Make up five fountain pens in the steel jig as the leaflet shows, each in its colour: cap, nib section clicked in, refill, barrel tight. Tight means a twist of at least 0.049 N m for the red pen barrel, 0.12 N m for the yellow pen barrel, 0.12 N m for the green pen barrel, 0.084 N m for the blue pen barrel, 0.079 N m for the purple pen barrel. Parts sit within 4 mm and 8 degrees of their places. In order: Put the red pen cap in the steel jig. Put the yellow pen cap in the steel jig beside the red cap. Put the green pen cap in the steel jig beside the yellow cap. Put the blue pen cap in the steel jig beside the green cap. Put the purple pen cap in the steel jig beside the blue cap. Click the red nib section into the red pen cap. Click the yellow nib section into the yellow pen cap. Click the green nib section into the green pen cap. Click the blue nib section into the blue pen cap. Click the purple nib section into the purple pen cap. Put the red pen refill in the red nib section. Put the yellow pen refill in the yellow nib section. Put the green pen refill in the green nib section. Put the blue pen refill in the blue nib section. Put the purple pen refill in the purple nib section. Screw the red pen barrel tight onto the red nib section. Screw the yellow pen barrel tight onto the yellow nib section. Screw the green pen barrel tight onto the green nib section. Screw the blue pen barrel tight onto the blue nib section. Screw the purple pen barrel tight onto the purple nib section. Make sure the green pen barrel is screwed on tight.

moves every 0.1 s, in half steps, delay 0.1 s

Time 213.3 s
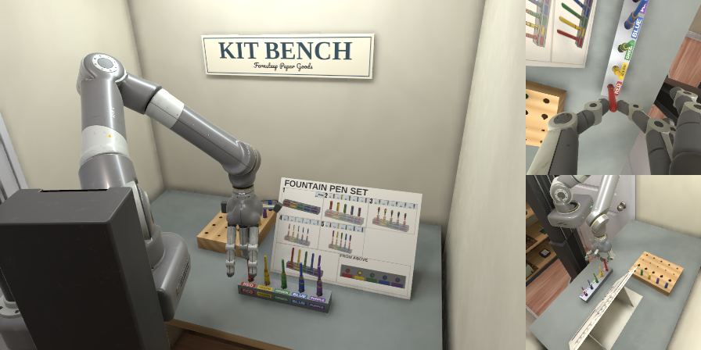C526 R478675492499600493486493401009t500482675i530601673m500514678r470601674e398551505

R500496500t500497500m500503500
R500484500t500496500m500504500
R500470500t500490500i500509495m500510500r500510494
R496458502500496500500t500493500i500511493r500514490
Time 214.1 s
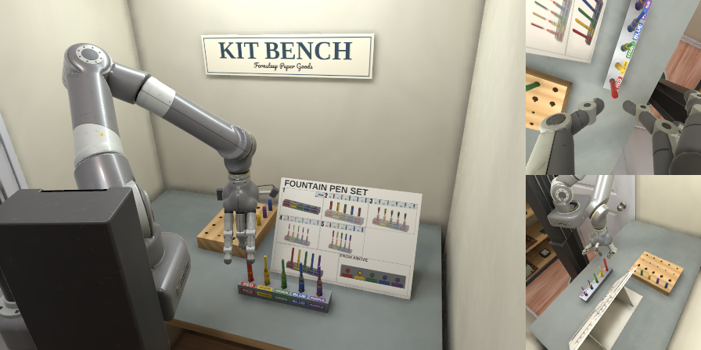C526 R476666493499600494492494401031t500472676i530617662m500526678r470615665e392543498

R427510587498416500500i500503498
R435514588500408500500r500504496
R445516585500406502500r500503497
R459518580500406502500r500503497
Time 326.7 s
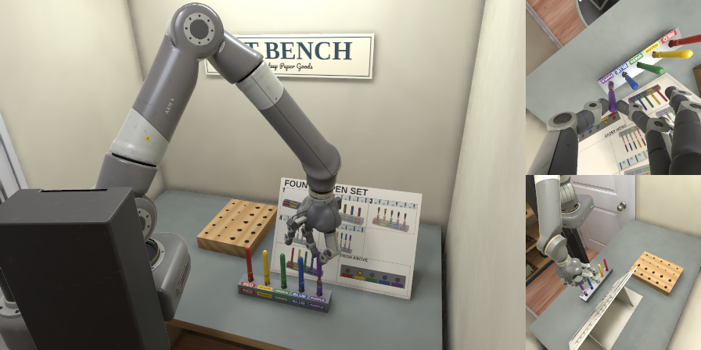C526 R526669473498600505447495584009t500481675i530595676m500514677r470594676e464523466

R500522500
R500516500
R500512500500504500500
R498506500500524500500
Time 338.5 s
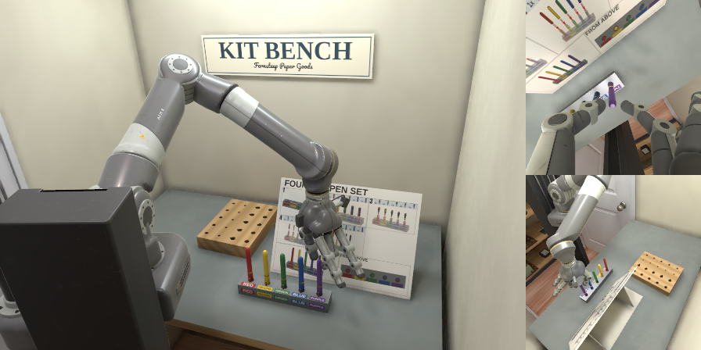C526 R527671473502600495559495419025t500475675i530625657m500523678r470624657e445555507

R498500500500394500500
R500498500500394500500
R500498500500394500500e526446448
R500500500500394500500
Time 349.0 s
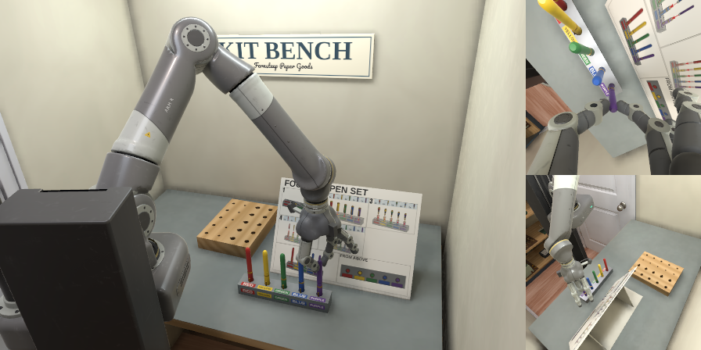C526 R527675473505600503586494552007t500483675i530604672m500514677r470604672e459532483

R500500500500608500500i500495502r500496502e461548566
R500500500498606500500i500496502r500495502
R500500502498606500500
R500502500500608500500i500496501
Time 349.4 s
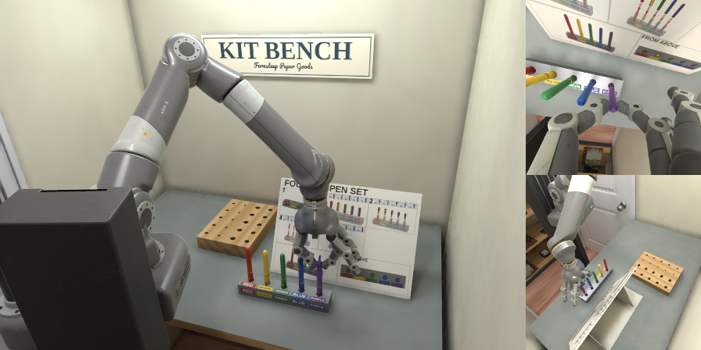C526 R527675473505600498596495472007t500483675i530598675m500514677r470596676e451542497

R500502498500608500500
R500500500500606500500e482564544
R500500502500608500500
R500502500500608500500
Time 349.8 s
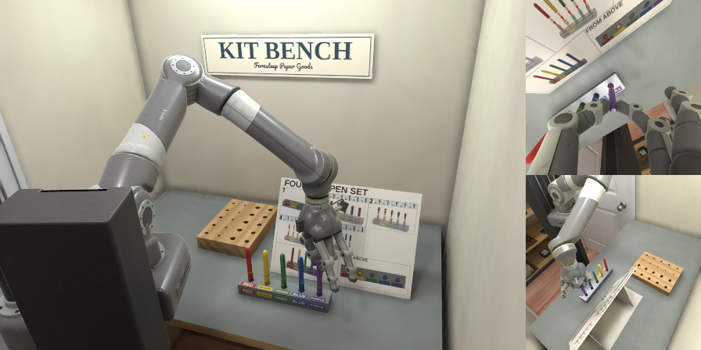C526 R527675473502600495543494410007t500483675i530594676m500514677r470595676e446556507

R500502498500608500500
R500500498500610500500
R500500500500606500500
R500500500500596500500e501554516
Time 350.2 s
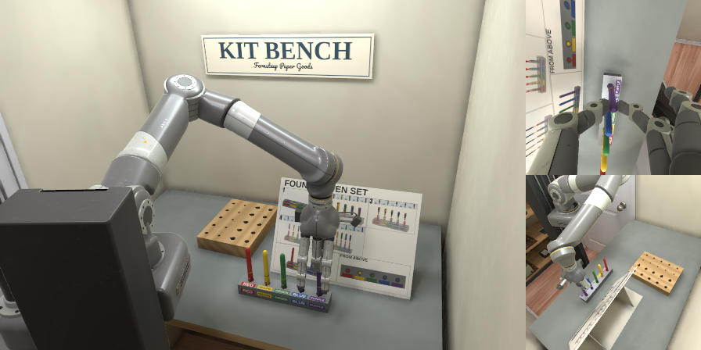C526 R527675473497600495461494408007t500483675i530594676m500514677r470595676e445568513

R500500500500582500500
R500502500500570500500
R500502500500558500500
R500500498500546500500
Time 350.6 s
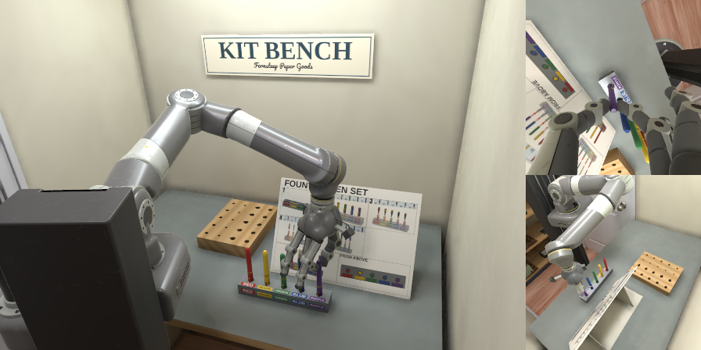C526 R526675473495600497416494447007t500483675i530594676m500514677r470595676e445578516

R500500500500536500500
R500500500500530500500
R500500500500520500500
hold
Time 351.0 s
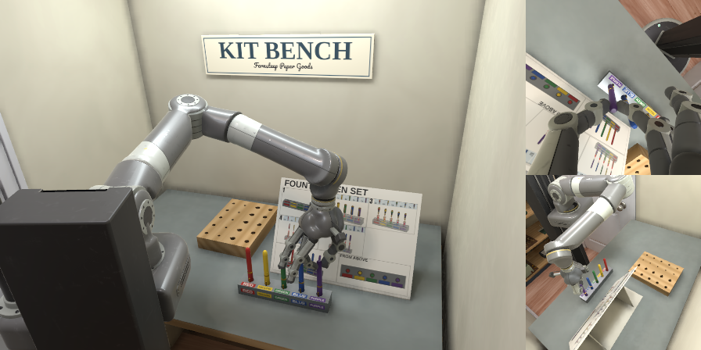C526 R527675473494600498405494471007t500483675i530594676m500514677r470595676e445582517

hold
Rt500515493m500477489
Rt500505498m500492497
Rt500499500m500501500
hold
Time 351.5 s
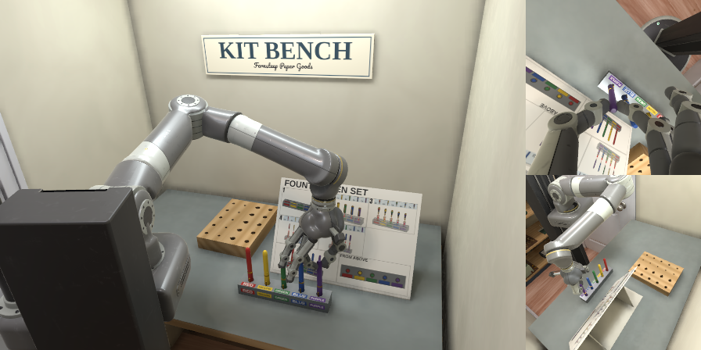C526 R527675473494600499404494472009t500482675i530594676m500515677r470595676e445583517

hold
hold
Ri500504498r500504498
Rt500500501i500530481r500530481
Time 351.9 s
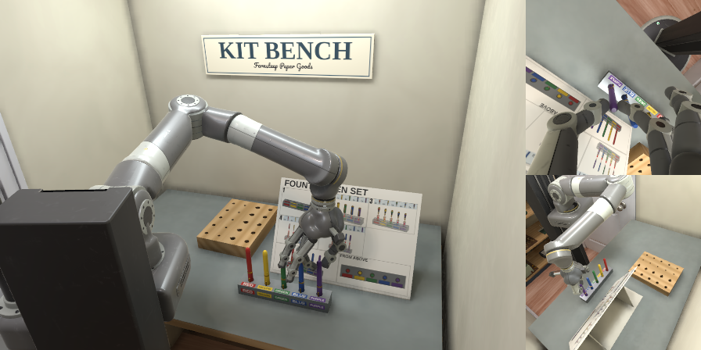C526 R527675473494600499404494472012t500481675i530594676m500517678r470595676e445583517

R500502500t500503499i500527484m500494498r500526484
Rt500506498i500511494m500489496r500510494
Rt500508497i500492506m500488496r500494505
Ri500492506
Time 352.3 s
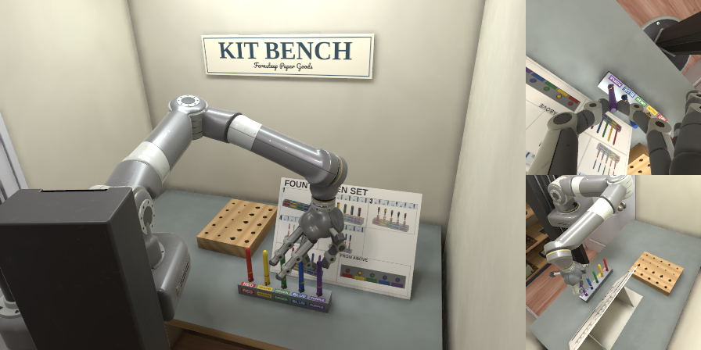C526 R527675473494600499404494472010t500482675i530620661m500515677r470619662e445583517

R500500500500492500500t500508497i500492505r500492506
R500500500500482500500i500492505r500496503
R500500500500480500500i500492505m500489496r500497502
R500500500500484500500i500492505
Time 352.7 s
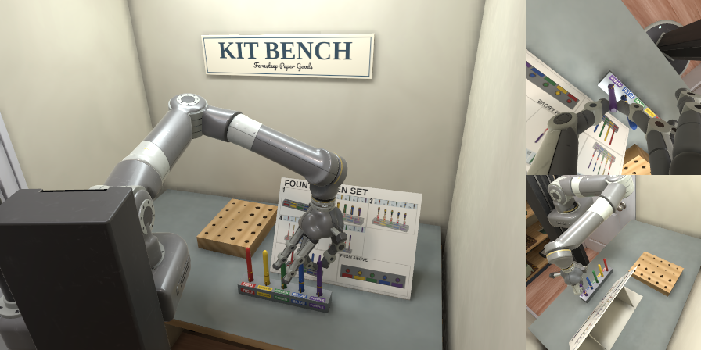C526 R527675473494600498407494464009t500482675i530607670m500515677r470609669e445582517

hold
R498500500500496500500i500495502r500499500
hold
R500500500i500497501r500497502
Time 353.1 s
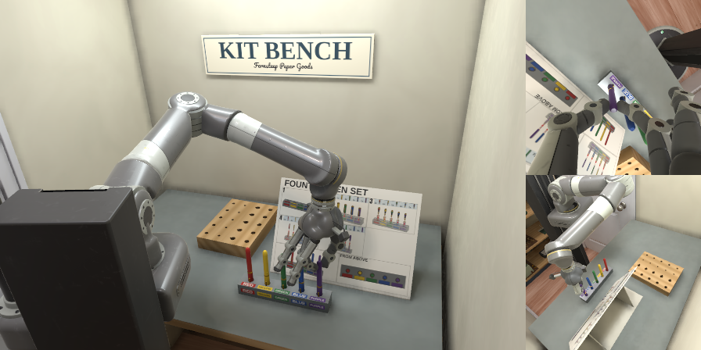C526 R526675473495600498409494458009t500482675i530599675m500515677r470607671e445581517

Rt500506498i500498501m500492497r500497502
Rt500502499i500500501m500497499r500499501
R500498500t500499500i500501500m500501500r500501499
Rt500498500i500501499m500502500
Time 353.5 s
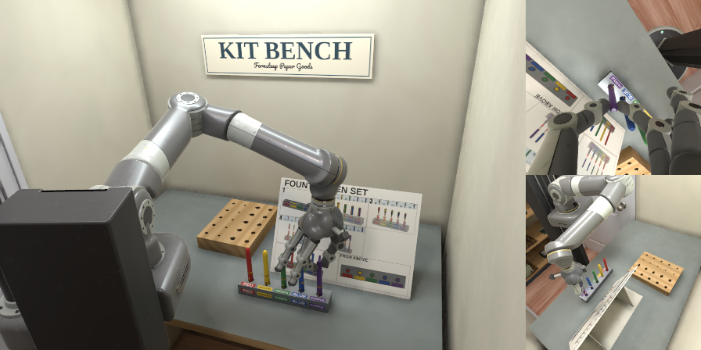C526 R527675473495600498409494458010t500482675i530598675m500516678r470605672e445581517

R500496500t500497500m500503500
R500484500t500496500m500504500
R500470500t500490500i500514492m500510500r500509494
R500452498i500519488r500513490
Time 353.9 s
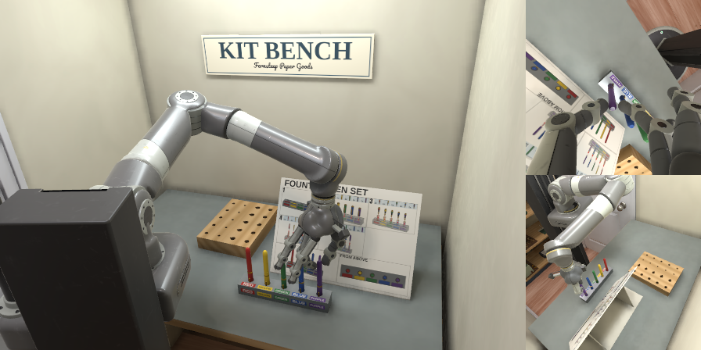C526 R527673473495600498409494458018t500478675i530599674m500520678r470607671e445580517

R500434498i500519488m500507500r500513490e489462493
R500422500i500513491r500510492
R500418500i500508494
R500434500i500504496r500504497
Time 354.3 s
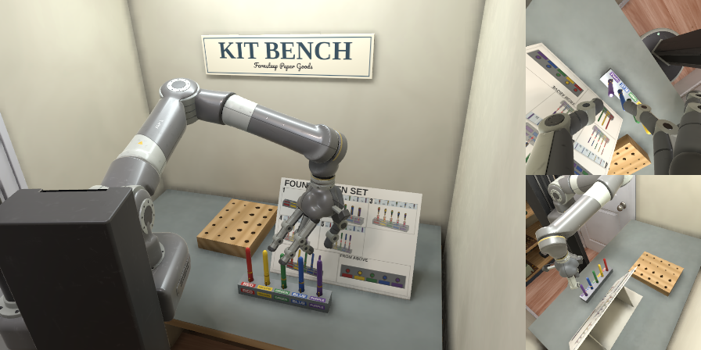C526 R527658473495600498409495458034t500470675i530621660m500528678r470622659e442571515

R500460500
R500482500i500503497
Ri500503497
Ri500503497
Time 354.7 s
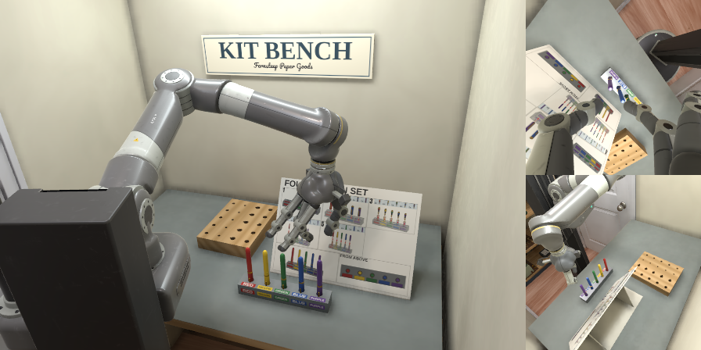C526 R526650473495600498409494458034t500470675i530621661m500528678r470625657e441564513

Ri500503497
Rt500503500i500505496m500497500
R492500503500496500500t500501500i500505496
R483500508500490500500t500504499i500502498m500493498r500497502
R469500513500474500500t500500501i500503497m500499500r500500499
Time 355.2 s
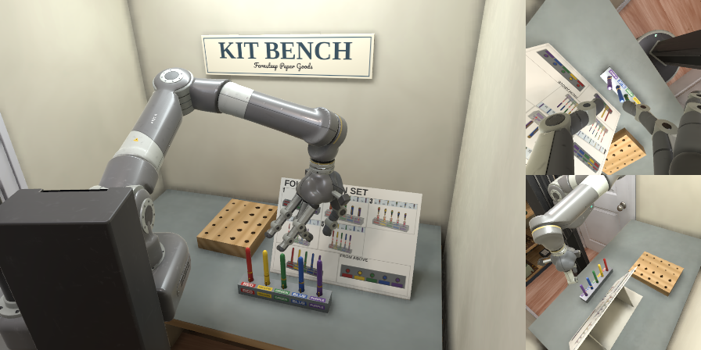C526 R526650473495600498410494457031t500472675i530622660m500526678r470625657e440564513

R453502518500458500500t500503500i500500499m500496499r500499500
R438506523500438500500t500501501i500502498m500501501r500503498
R428514526498422500500t500502500i500501500m500498500r500501500
R430528526498414500500t500499500i500502499m500502501r500501500
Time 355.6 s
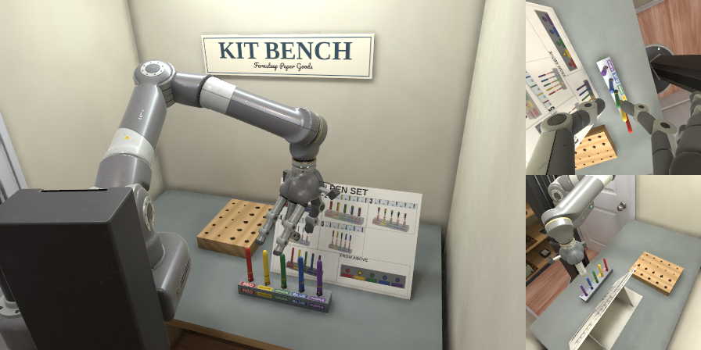C526 R514651478496600496434495425026t500473676i530624657m500523677r470625657e429558512

R440546525498416502500t500499500
R459562516498430502500t500499500e470498499
R479572508498448500500
R492568503500472500500r500502498
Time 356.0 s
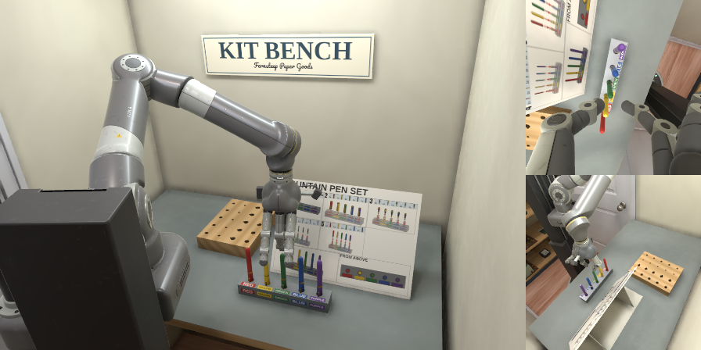C526 R503663482499600493486493401028t500473676i530625657m500524678r470623658e416553510

R498556500
R500538500t500501500
R500522500
R500510500
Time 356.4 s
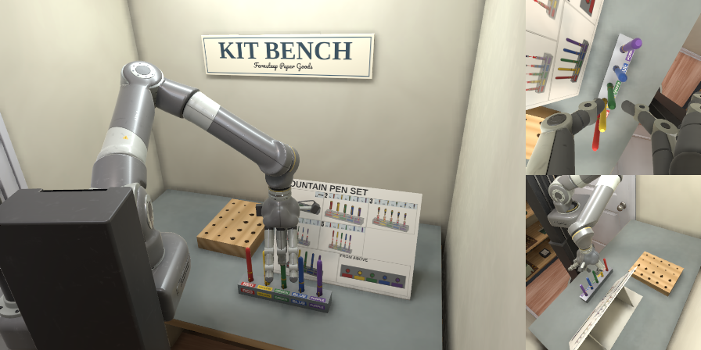C526 R502674482499600493494493400028t500473676i530625657m500524678r470623659e419559512

hold
hold
hold
R498500502t500504500m500496500r500502498
R498502502
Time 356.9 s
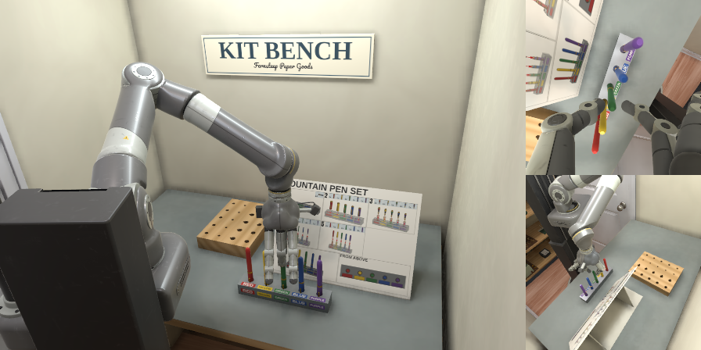C526 R502674482499600493494493400027t500474676i530625657m500524678r470623659e419559513

Rt500504500m500495500
R500502500t500504500m500495500
Rt500504500m500495500
Rt500504500m500495500
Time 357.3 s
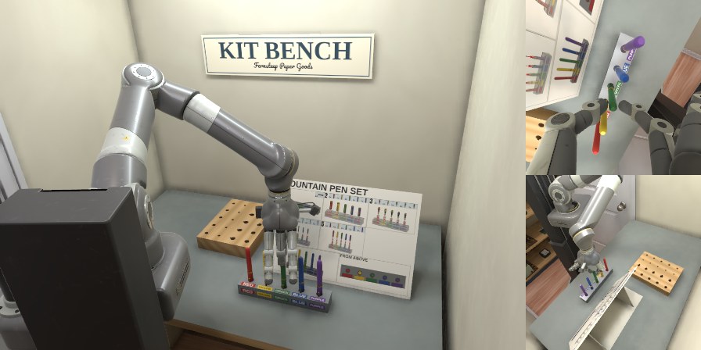C526 R502675482499600493493493400016t500479676i530625657m500518678r470622659e419560513

Rt500504500m500495500
R500500500500502500500t500499500m500499500
R500500500500518500500t500508497i500498502m500486494r500501499
R500502500500534500500t500517492i500494505m500474486r500497502
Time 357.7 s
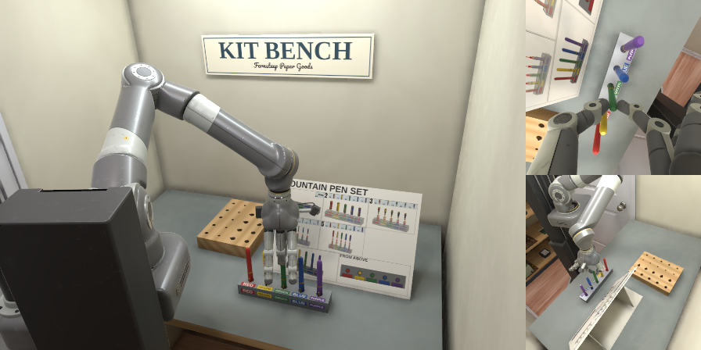C526 R502675482499600493493493400012t500481676i530625657m500516679r470622659e419560513

R500502500500546500500t500524489i500491508m500466481r500494505
R500500500500552500500i500492507r500493506
R500500500500550500500i500492506r500494504
R500500500500544500500i500492506r500495503
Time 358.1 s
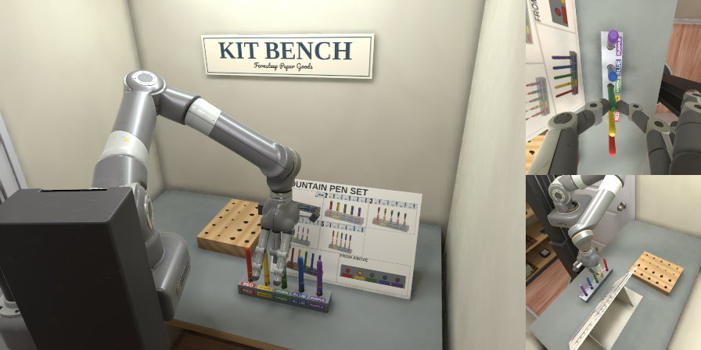C526 R502675482497600494457493410007t500483675i530616664m500513677r470613667e419565515

R500500498500536500500r500495503
R500500498500528500500t500517493i500498501m500473487r500492505
R500500500500522500500t500512495i500498501m500480491r500492505
R500500500500516500500t500510496m500484493r500493504
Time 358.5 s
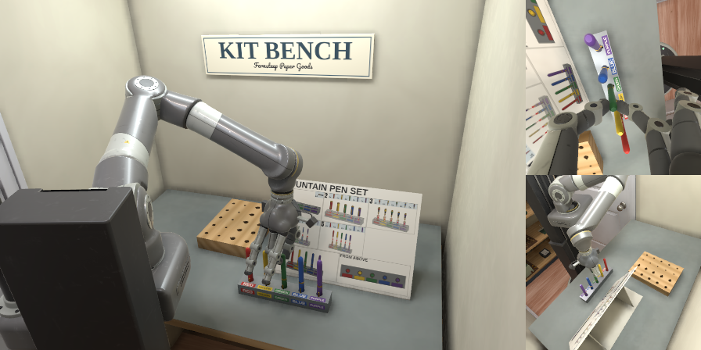C526 R502675482496600495435493424007t500483675i530608670m500514677r470605672e419569516

Rt500513495i500496502m500480491
R500500500500504500500t500515494m500476489
Rt500517492i500496502m500473486r500498500
Rt500520491i500496502m500470484
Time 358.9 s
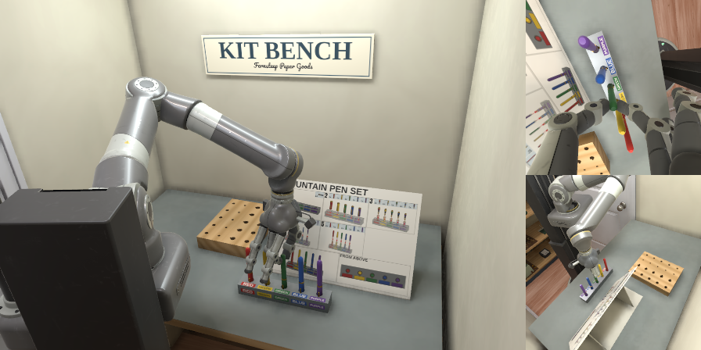C526 R502675482495600495431493428008t500483675i530603673m500514677r470600674e419570517

Rt500516493m500475488r500499500
Rt500505498i500501500m500491497r500501500
Rt500499500i500503499m500501500r500502500
Ri500502499r500501500
hold
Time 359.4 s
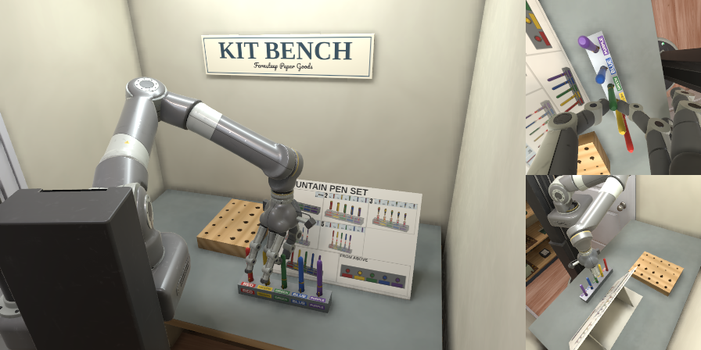C526 R502675482495600495431493428009t500482675i530603673m500515678r470600674e419570517

hold
Rm500498500
Rt500499500m500499499
Rt500493501i500507495m500506500r500508495
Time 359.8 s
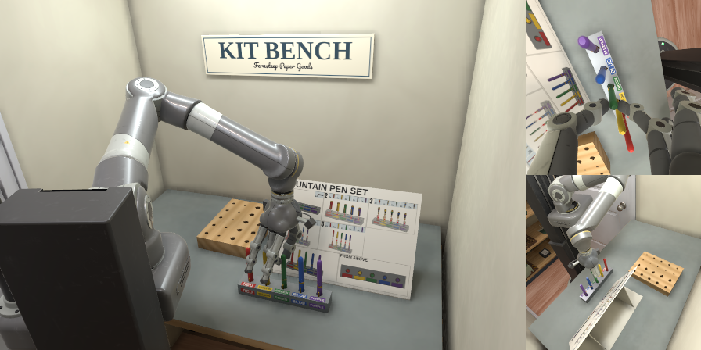C526 R502675482495600495431493428011t500482675i530603673m500516678r470600675e419570517

R500498500t500491501i500513492m500508500r500515491
Rt500493501i500514490r500516490
R500498500t500497500i500513490r500513490
R500494500500490500500i500509492r500507494
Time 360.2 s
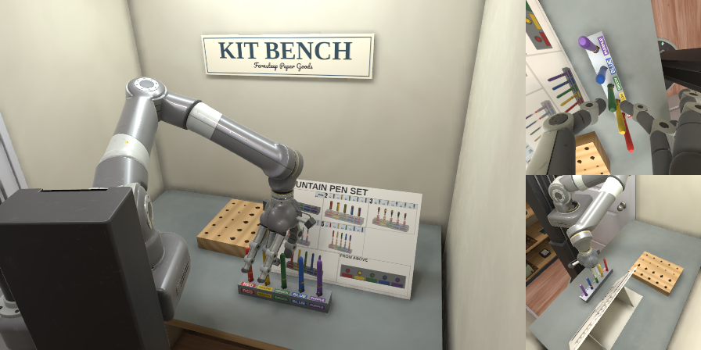C526 R502675482495600495431493428025t500474676i530614666m500522678r470614666e419570517

R500488500500476500500t500501500i500506495r500505496
R500488500500460500500i500504497
R500496500500448500500e495480492
R500504500500448500500r500505495
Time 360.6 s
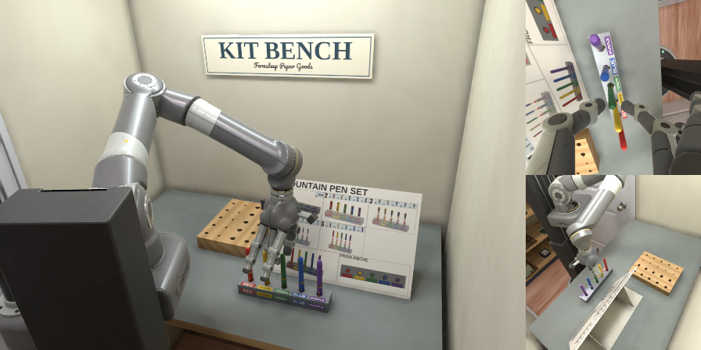C526 R502673482496600494445493417026t500474676i530624657m500524678r470619662e419566515

R500508498498458500500
R500506498500474500500r500504496
R500504500500490500500r500503497
Rr500503497
